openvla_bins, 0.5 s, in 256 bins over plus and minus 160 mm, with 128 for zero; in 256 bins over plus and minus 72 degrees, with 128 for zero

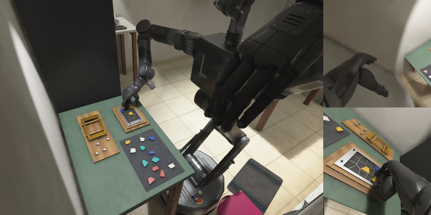R -180 -4 1114, -9 77 64, -85 27 -44, 7, tips 18 31 107, 18 61 108, 6 44 65, -10 42 57, -22 41 52. L 123 -10 296, -6 76 65, 85 -30 43, 96, tips 15 12 123, 21 -106 124, 4 -106 125, -13 -107 122, -28 -104 102. Base. Camera 756, 6 -76 -65

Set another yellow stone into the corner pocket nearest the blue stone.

127 133 133 128 128 128 0 128 128 128 128 128 128 128 128 128 128 128 128 128 128 128 128 128 128 128 128 128 255 128 128 128 128 128 128 128 128 128 128 128 128 128 128 128 128 128 128
